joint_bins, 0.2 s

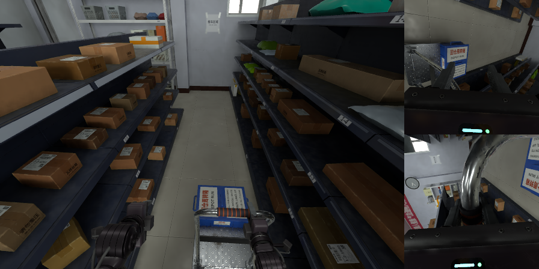R joints -24 11 -14 106 16 -3 -82, 514 -194 796, 98 1 -20, -20 2 -98, 32. L joints -22 17 -17 135 22 -65 -89, 453 191 872, 71 0 -70, 70 0 71, 60. Torso joints 695. Base. Head 0 34. Camera 143 1 1424, 82 0 -57, 0 -100 0

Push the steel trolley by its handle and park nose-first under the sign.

128 128 128 128 128 128 128 0 128 128 128 128 128 128 128 138 128 141 126 128 128 128
